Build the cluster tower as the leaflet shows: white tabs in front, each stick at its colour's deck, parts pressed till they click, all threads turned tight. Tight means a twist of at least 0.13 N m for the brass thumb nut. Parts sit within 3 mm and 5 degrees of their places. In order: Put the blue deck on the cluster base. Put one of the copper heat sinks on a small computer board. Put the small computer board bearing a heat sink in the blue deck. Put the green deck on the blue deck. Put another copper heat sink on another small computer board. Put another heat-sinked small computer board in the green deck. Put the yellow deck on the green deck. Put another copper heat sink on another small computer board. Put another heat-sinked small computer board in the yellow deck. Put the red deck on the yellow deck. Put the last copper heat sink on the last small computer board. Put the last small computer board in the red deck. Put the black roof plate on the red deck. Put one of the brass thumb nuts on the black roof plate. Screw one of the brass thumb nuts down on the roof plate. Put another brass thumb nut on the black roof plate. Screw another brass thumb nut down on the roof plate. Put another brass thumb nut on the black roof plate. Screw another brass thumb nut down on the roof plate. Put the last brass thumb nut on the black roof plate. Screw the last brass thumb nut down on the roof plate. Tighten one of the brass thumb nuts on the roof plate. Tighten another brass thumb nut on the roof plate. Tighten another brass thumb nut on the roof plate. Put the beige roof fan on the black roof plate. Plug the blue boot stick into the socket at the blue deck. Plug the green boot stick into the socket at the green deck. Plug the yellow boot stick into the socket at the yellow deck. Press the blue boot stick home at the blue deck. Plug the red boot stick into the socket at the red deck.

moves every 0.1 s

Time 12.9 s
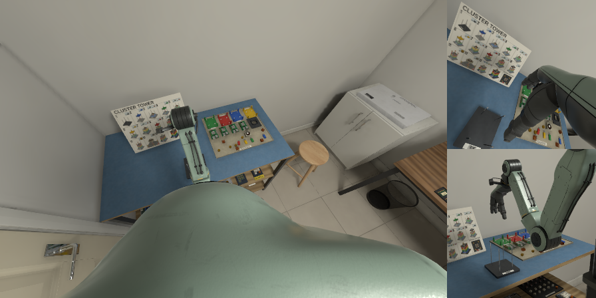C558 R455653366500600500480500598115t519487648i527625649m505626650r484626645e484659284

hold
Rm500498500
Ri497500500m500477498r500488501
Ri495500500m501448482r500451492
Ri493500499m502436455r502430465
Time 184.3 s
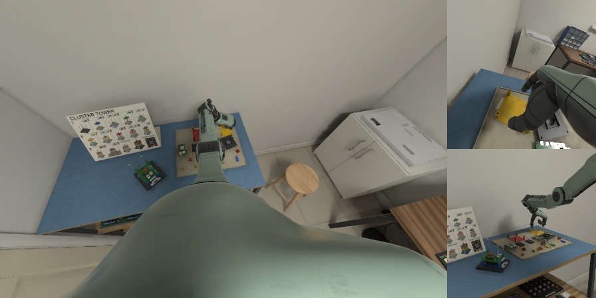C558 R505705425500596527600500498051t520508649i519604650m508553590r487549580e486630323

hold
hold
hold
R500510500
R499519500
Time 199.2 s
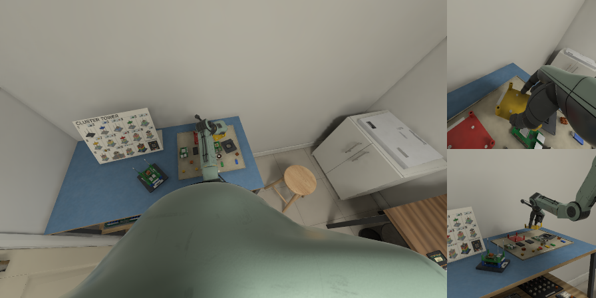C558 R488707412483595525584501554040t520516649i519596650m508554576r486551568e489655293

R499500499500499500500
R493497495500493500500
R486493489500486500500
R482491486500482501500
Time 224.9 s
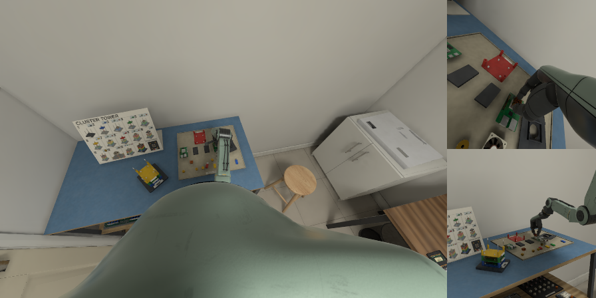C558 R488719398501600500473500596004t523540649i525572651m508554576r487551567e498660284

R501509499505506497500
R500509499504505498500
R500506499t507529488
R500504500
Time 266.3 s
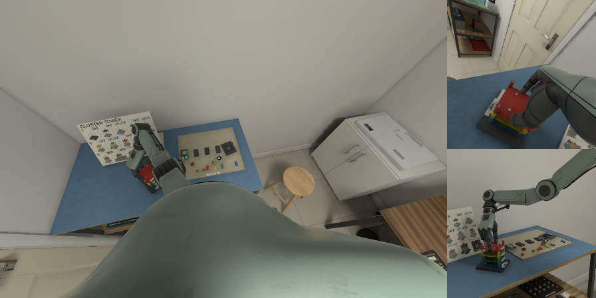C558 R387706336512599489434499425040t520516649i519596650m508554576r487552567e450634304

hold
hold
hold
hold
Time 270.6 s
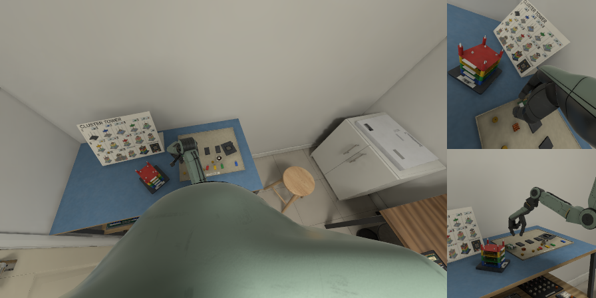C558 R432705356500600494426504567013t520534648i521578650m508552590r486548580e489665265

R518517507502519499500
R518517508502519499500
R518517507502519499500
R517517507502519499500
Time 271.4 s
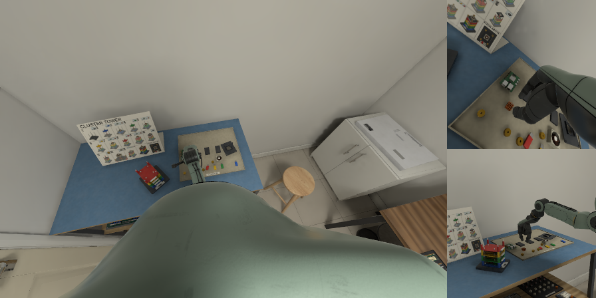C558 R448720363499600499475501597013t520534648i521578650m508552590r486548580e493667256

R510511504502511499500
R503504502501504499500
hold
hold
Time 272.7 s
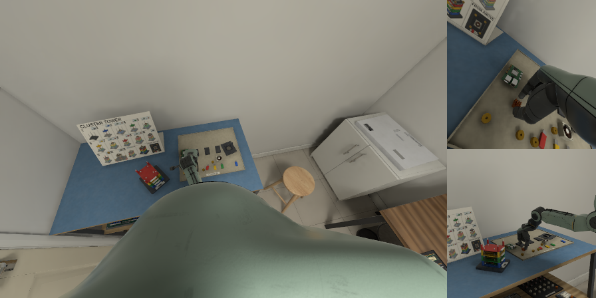C558 R446731364500600500485500599013t520534648i521578650m508552590r486548580e492667257

R500506500
R500502500
hold
Rt499502500i500497500
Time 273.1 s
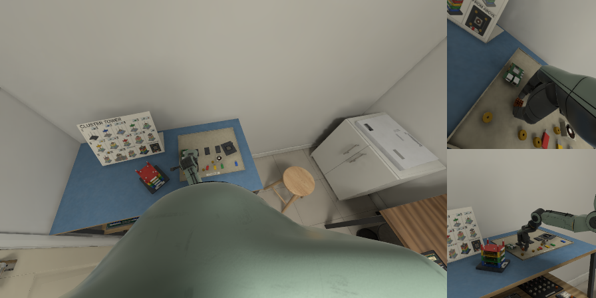C558 R446733364500600500485500599012t520534648i521578650m508552590r486548580e492667257

Rt500505500i501494500
Ri501494500
Rt500504500i501494500
Rt500501500i500496499
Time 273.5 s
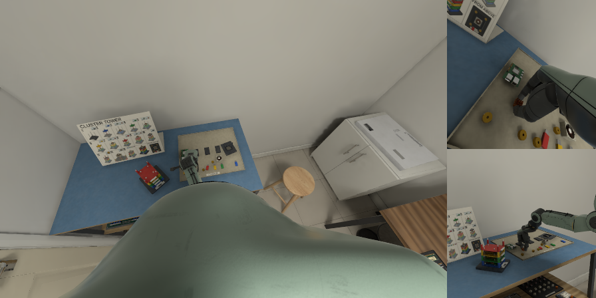C558 R446732364500600500485500599007t520537649i521573651m508552590r486548580e491667257

Rt500507498i501491497m500500497r500500498
Rt501513496i502486495m500499496r500500496
Rt502516495i503486495
Rt502516495i502485495m500500496r500500496
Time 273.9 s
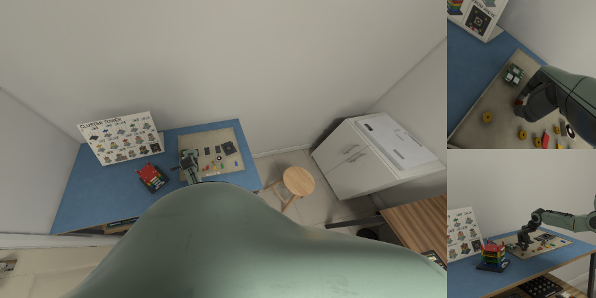C558 R446732364500600500485500599005t519538648i522571650m508552586r486548576e491667257

Ri502485495m500500496r500500497
Rt502515496m500500496r500500497
Rm500500496r500501497
hold
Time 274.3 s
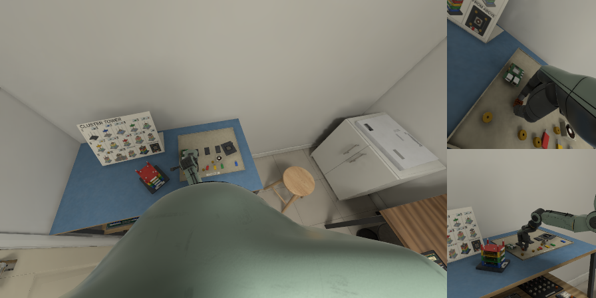C558 R446732364500600500485500599005t519538648i521571650m508552581r486549572e491667257

R500498500t502519495i503482494m500500496r500501497
R500488500t504528490i505473489m500501497r500501497
R499476502t504529489i506471488m500501497
R494467508t504530488i506470487m500501498r500501498
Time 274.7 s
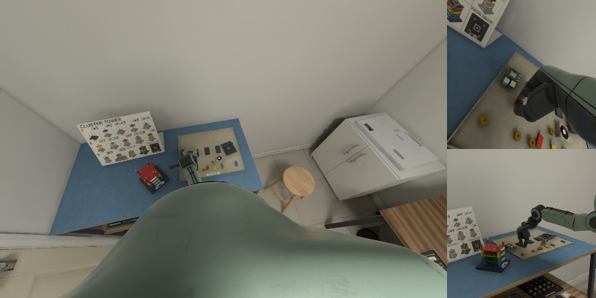C558 R445725365500600500485500599004t519539648i521571650m508553577r486550569e492667257

R488465516500499499500r500502499
R481475527500498499500
R475491534499497500500
R474507536499497500500
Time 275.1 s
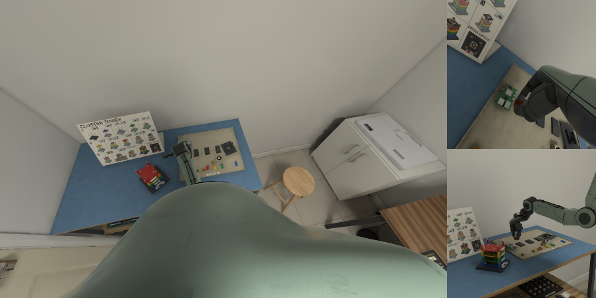C558 R436717377500600500482500598004t519539648i521572650m508554576r486552568e485664269

R476518533500498500500
R483521522
R491518511501499501500
R497511504
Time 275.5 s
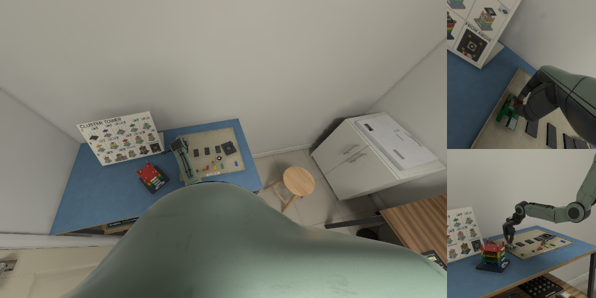C558 R430726385501600499480501598004t519539648i521572650m508554576r486552568e479660280

hold
hold
R501501500
hold
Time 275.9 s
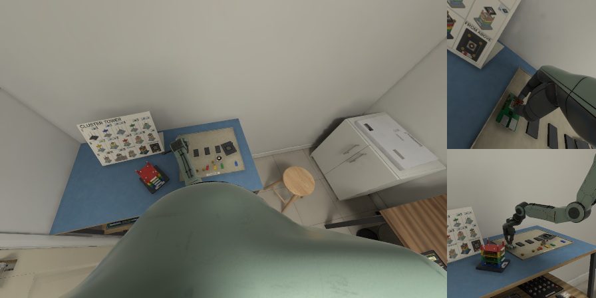C558 R430726385500600500480500598004t519539648i521572650m508554576r486552568e479659281

hold
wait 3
R499505500501503500500
R498509499502505500500
R498508499
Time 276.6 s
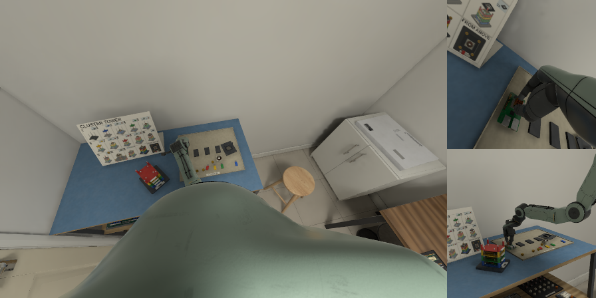C558 R430728385500600501484499599004t519539648i521572650m508554576r486552568e479660280

R499506500500502500500
R500503501
hold
hold
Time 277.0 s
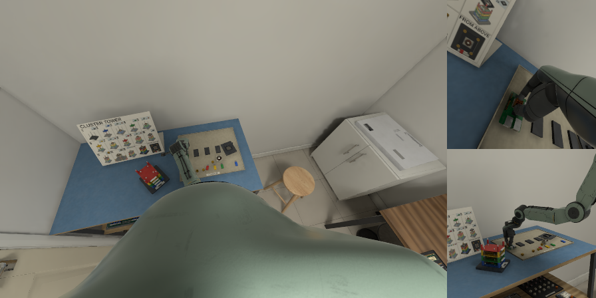C558 R429729386500600501486499599004t519539648i521571650m508554576r486552568e478659281

R500506500499500500500
R500512500498500499500
R501516499497500499500
R501519500497500499500
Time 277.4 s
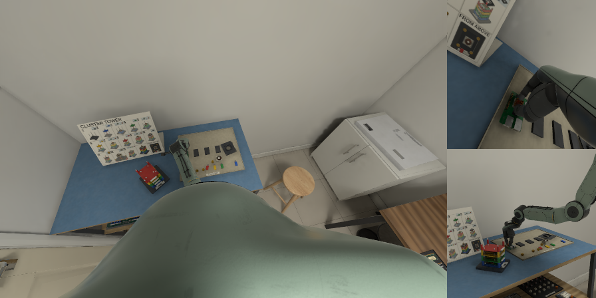C558 R429730387500600500486500599004t519539648i521571650m508554576r486552568e477659284

R501519499
R501517498
R501508497500499500500
R501500497502499500500
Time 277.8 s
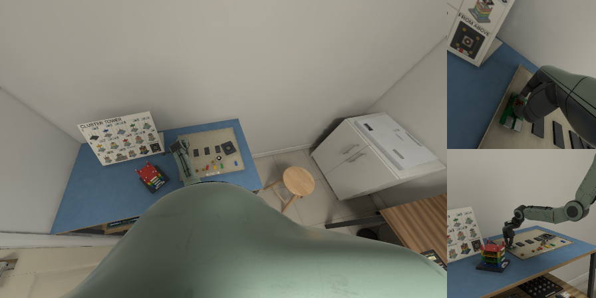C558 R429730387500600500485500599005t519538648i521570650m508553576r486552568e477659283

R501499498
R500499498
hold
hold
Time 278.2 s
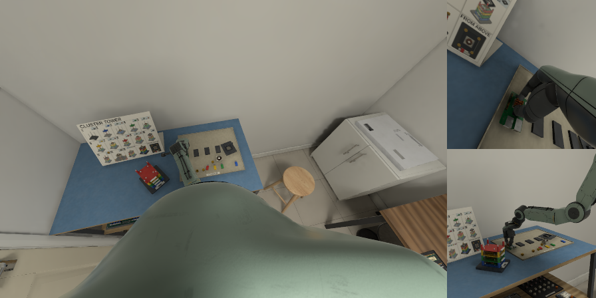C558 R429730385500600502485498599005t519538648i521570650m508553576r486552568e478659280

hold
R500488501t504528490i505473489r500500499
R499474499t503525492i504476491m500501499
R494466493500498500500t503523493i504478492
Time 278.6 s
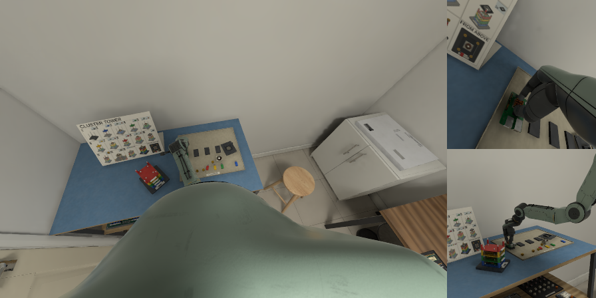C558 R429725385500600502485498599005t519538648i521570650m508554576r486552567e479660279

R488465487500495500500t503521494i504480493
R481465481500492500500t503519494i503481493
R475467475499489500500i502482493
R472467472499488500500t503518495
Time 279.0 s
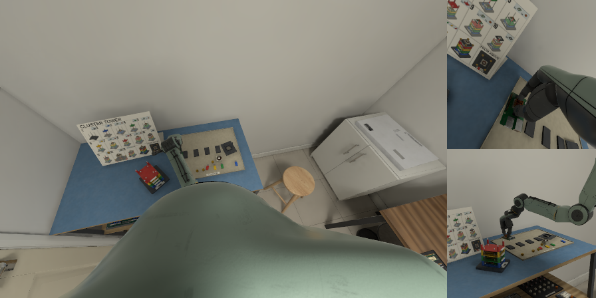C558 R422710377500600502474498597006t518538648i521571650m508554575r486552567e479661275

R472466472499488500500t503517495i503483494
R472467471499488500500
R472468471499488500500i503484494
R471470470499488500500
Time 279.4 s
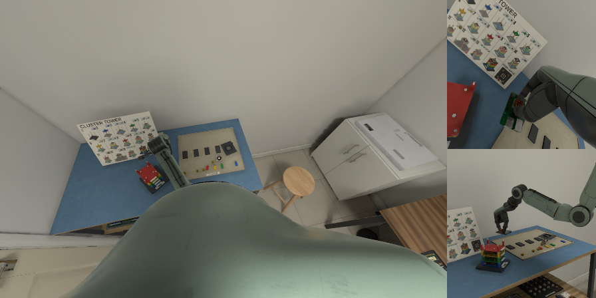C558 R409695365499600502457498590006t518537649i522570650m508554575r486552567e477662272

R469472469499487500500
R467478467499487500500t503517495
R466486466499486500500
R466501466499486500500
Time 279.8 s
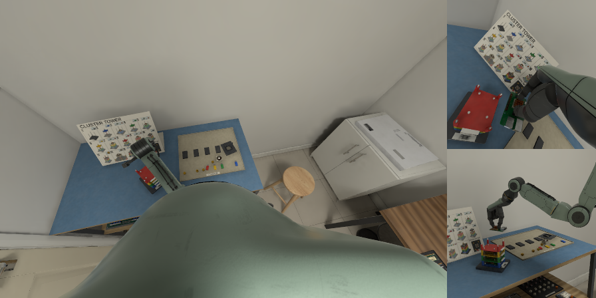C558 R396686350500600502440498580006t518537649i522570650m508554575r486552567e473661270

R469514468499488500500
R476520475499491500500
R484518484500494501500
R493512492
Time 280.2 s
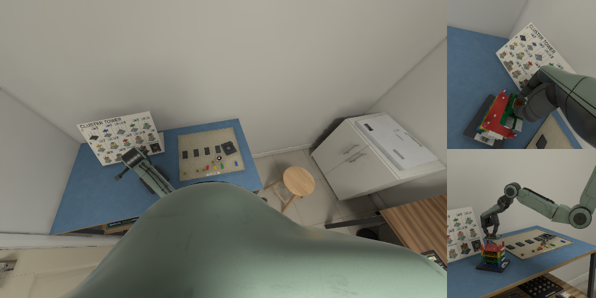C558 R385693340500600502430499571006t518537649i522570650m508554575r486552567e472662267

hold
hold
R500499500
hold
hold
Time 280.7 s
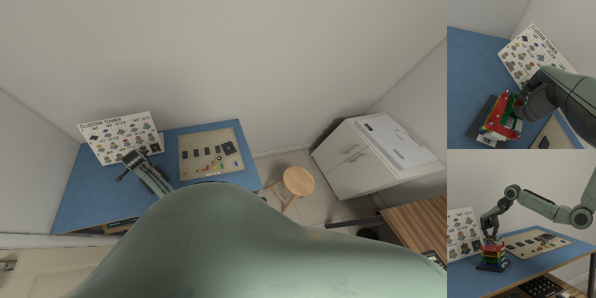C558 R384694339499600502429498571006t518537649i522570650m508554575r486552567e472662266

hold
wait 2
R500510501500502500500
R499521502500504501500
R500524501500503501500
